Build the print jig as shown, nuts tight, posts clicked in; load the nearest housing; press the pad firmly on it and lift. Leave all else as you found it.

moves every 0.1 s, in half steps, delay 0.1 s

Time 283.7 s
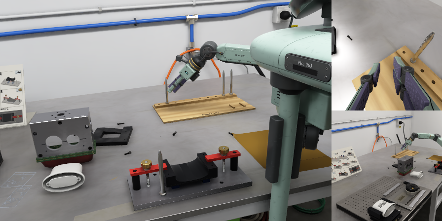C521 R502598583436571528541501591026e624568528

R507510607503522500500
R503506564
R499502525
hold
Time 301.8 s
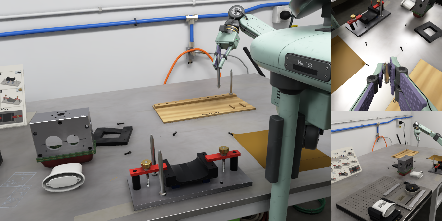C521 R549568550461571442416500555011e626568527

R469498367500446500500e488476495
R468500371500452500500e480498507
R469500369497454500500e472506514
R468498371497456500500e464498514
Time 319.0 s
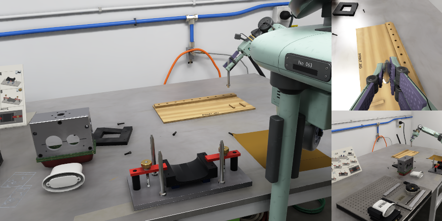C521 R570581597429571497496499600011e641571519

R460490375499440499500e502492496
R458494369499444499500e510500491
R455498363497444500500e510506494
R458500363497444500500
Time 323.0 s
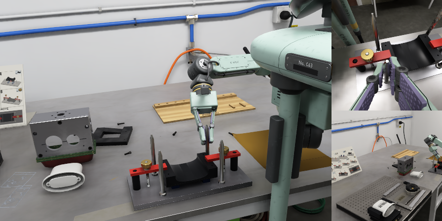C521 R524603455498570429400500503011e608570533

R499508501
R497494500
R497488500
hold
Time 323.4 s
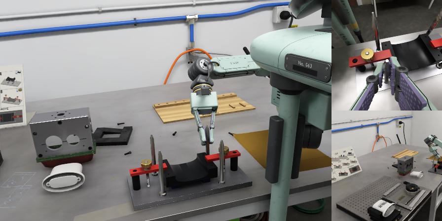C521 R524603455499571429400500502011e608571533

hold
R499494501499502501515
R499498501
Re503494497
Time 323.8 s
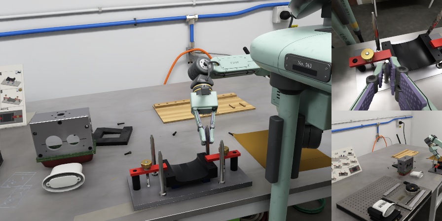C521 R524603455498571429400500503013e608570533

hold
hold
hold
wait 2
R502478523
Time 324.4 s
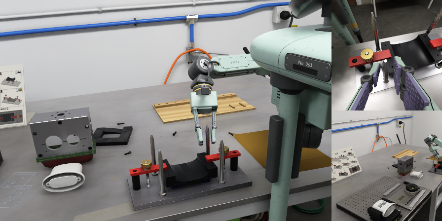C521 R524603455498571429400500503026e608570533

R503456548500502500500
R513458572500520500500
R524476583503540500540e607500466
R536494594503556500540e639500443
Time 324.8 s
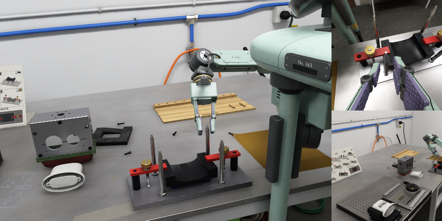C521 R525597464494571429400500508026e614570532

R540506599504564499540
R542514602504568499540
R542514604504572499540
R544514606504572499533e608494396
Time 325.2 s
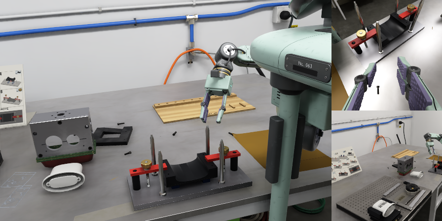C521 R533597484464572441414499551045e643571518

R544514606506572497500
R542514604506570497500
R544514603506570500500
R545514607506572500500e541466402
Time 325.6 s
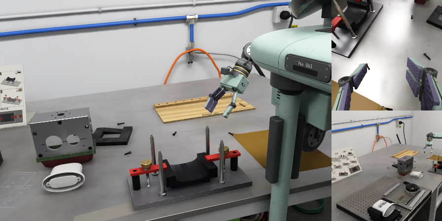C521 R542600506441574468450497587078e662570496

R546514606506572497500e529468418
R546514606504572496500e516476440
R546514606502572496500e509484459
R546514606502572496500e501484477
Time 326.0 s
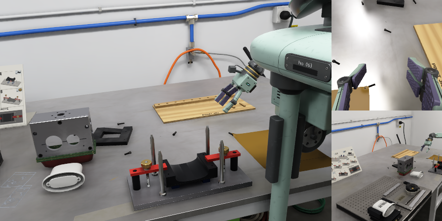C521 R551603528434575504500495600078e669565480

R545512605502570496500e495484494
R546512606503572495500e488480508
R548512608502574493500e482478522
R547510603500572494500e478486538
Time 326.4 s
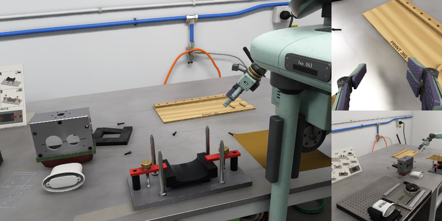C521 R562606550447577535549494587078e669562478

R547512603502572496500e474498555
R548512605503572495500e470514572
R545514602503568495500e466526582
R539524589502556496500e470546580
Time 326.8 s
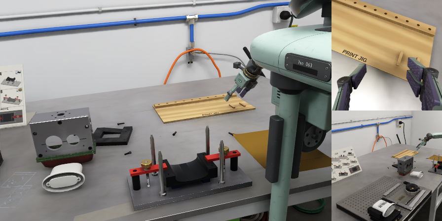C521 R572608572473578556585492552078e664562488

R531532571502540496500e475544565
R515524538502520496500e485524535
R502510514e494506514
hold
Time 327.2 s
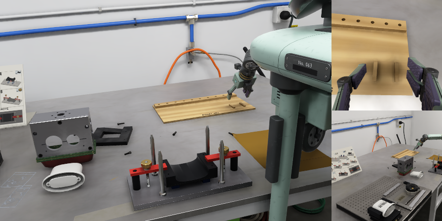C521 R579613587493579561596490524078e660570500

R497500500500500500500
R497504500
R499516501
R499532501
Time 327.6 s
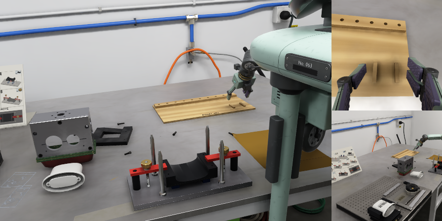C521 R579614587493578562597490524078e659570501

R500540500
R500536500
R500524500
R500510500
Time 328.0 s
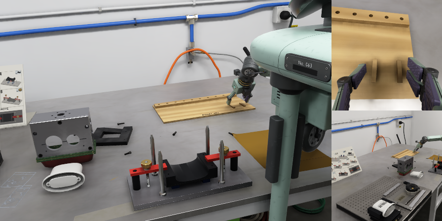C521 R579621587493578562597489524078e660573502

R500504500
hold
hold
R500500500500500500467
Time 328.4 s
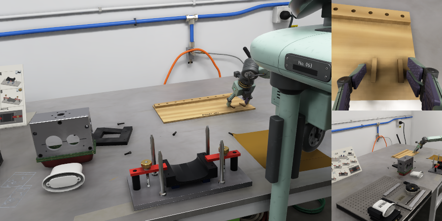C521 R579622587493578562597489524078e660574502

hold
hold
hold
hold
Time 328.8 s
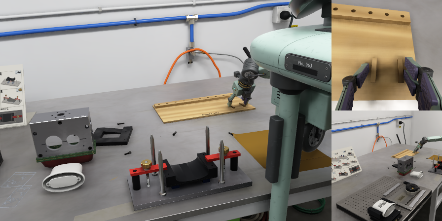C521 R579622587493578562597489524065e660574502

hold
hold
hold
hold
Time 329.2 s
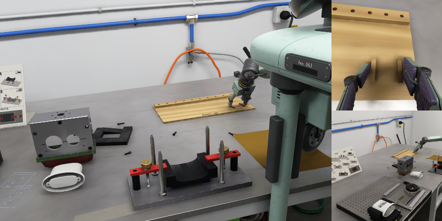C521 R579622587493578562597489524064e660574502

hold
R490500501
R480500505
R471500510
R465500512
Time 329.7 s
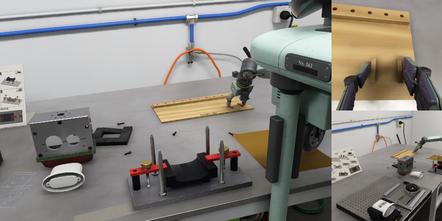C521 R576622588494578562597489524064e659573503

R454500517
R442500525
R436500530
R433500530
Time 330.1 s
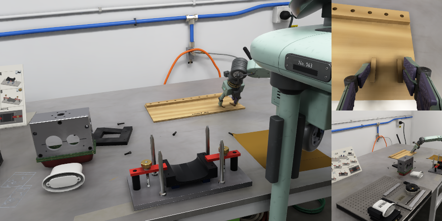C521 R566622592494579562597489523064e652573511

R436500528
R435500529
R437500529
R435500529
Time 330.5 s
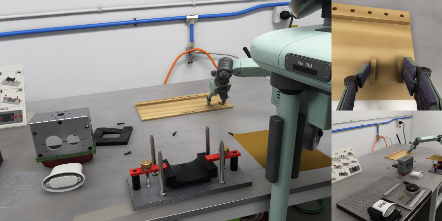C521 R553622598494579562597489523064e640573520

R433500527
R433500527
R436500525
R433500525
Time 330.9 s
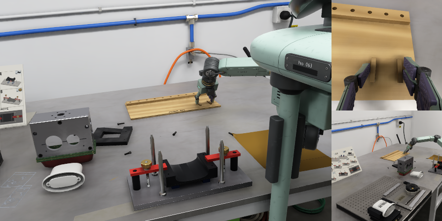C521 R540622604494579561597489524064e627573528

R429500523
R429500520
R429500520
R429500520
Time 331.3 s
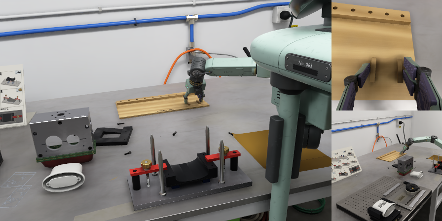C521 R526622608494579561597489524064e614574533

R428500519
R428500516
R428500516
R428500516
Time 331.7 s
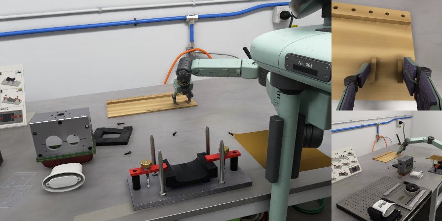C521 R512622612494579561597489523064e599576536

R428500513
R426500513
R428500513
R427500514
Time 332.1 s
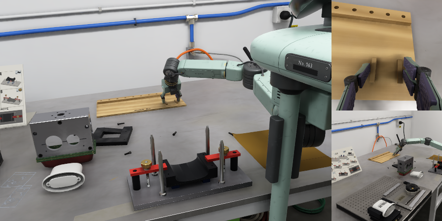C521 R497622615495579562597488523064e583578537

R430502514
R430502514
R441502512
R453502510
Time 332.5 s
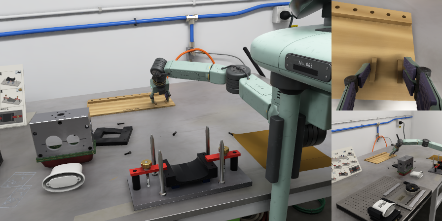C521 R484622618495579561597488523064e566580534

R467502511
R477502510
R487502506
hold
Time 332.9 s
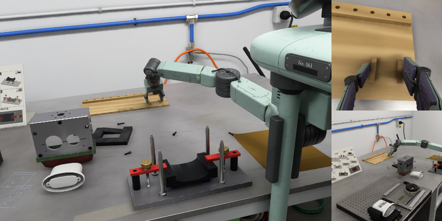C521 R478622620495578562596488524064e555582530

hold
R499502501500500503512
hold
hold
hold
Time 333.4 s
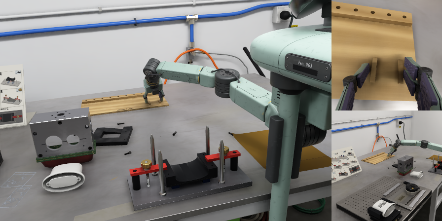C521 R477622620494578562596489524070e554582530

R501496501
R500478500
R500458500
R500444500
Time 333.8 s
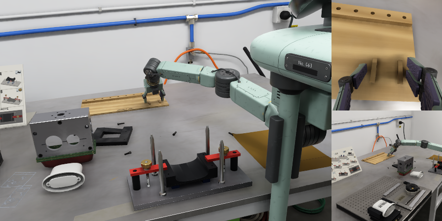C521 R477621620494578562597489524076e555582530

R501448499
R500468500
hold
hold
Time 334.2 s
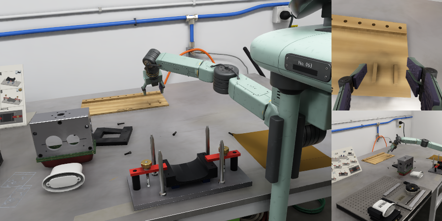C521 R477611620493578562597489524076e552577528

hold
R505498466496484501538
R511498431490468501500
R518494415487460501500
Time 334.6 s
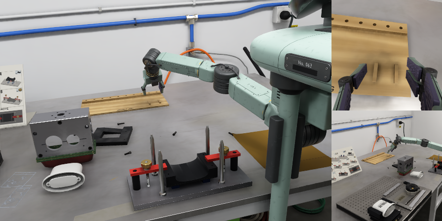C521 R477611618491579561595490528077e556577530

R517492396485454498500
R518490376482444498500
R522486365479438497500
R525484363478438496500
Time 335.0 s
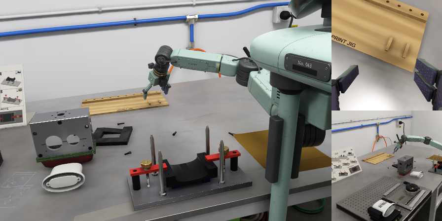C521 R481609596473584547581493558108e580574535

R522486360478436493500
R524488358479436492500
R523488361482436489500
R523486361484436485500
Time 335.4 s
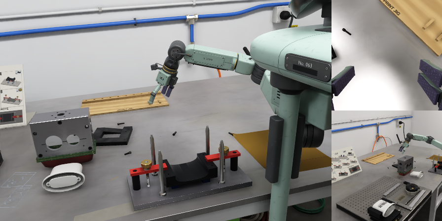C521 R486606568462590520548500588114e594575536

R523486361485436484500
R524488358485436484500
R526488361485440484500
R526488364487446485500e476508503
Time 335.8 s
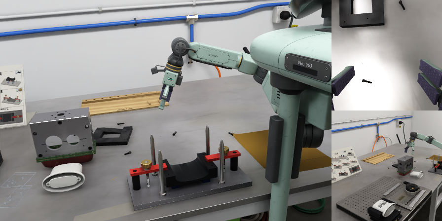C521 R491604539467594496505506600114e596575536

R518492403491462490500
R508498458
R502500493496496498500
R500500500
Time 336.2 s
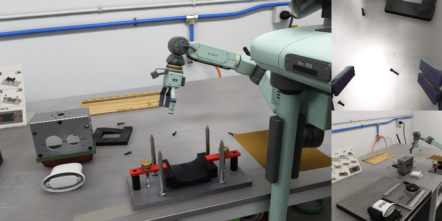C521 R494602520477596483480512597114e593576536

hold
Re506478495
Re515454487
Re520438480
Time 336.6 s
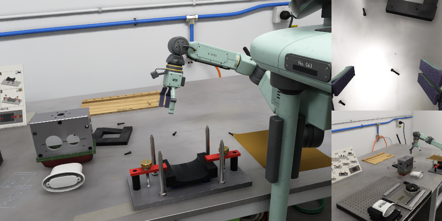C521 R494602520477596482479513597114e593574536

Re517438477
R500500500e516436473
Re511444474
hold
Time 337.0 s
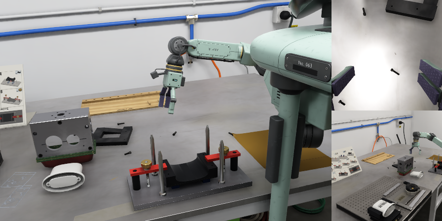C521 R494602520477596482479513597114e597562531

hold
hold
hold
B498503500
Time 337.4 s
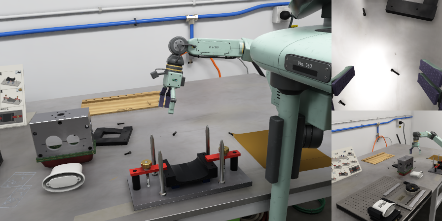C521 R494602520477596482480513597114e598558530

B494508500
B489513500
B485517501
B482522501
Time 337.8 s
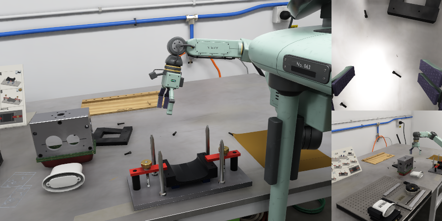C521 R492602517477596482480513597114e595558527

B479526501
B475531501
B472534501
B469537501
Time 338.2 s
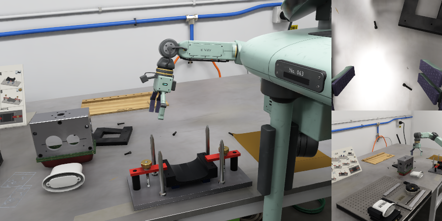C521 R484602506477596482479513597114e587558516

B467539501
B465541502
B464544502
B464545502
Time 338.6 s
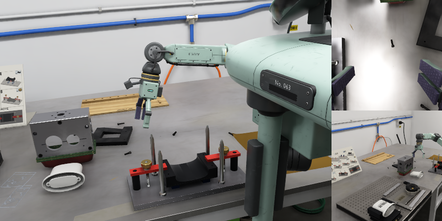C521 R471602488477596482479513597114e574558499

B463545501
B462545501
B463544501
B465543502
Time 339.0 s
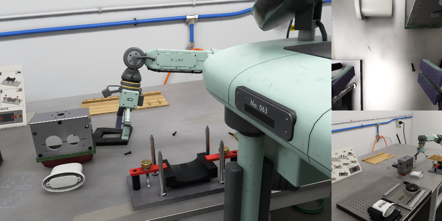C521 R456602468477596482478513597114e559558479

B467540502
B468538502
B470535501
B473532501
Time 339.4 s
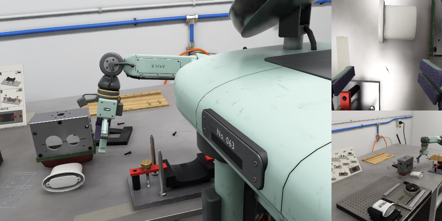C521 R442602449477596482478513597114e545558461

B477528501
B480525501
B483521500
B487515500
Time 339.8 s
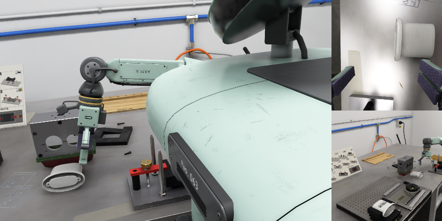C521 R432602436477596482478513597114e536558447

B492510500
B496505501
hold
hold
